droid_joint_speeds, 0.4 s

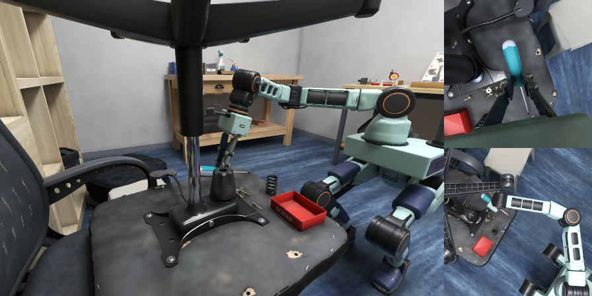R joints 59 91 101 87 79 -87 29, 648 -169 598, 30 -3 -95, -3 -100 2, 21. Torso joints 20. Base. Camera 942 390 886, -45 -83 -33, -88 47 0

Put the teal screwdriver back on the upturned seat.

[-0.30, -0.03, -0.09, -0.58, 0.21, -0.22, -0.33, 1.00, 0.000, 0.000, 0.000, 0.000]
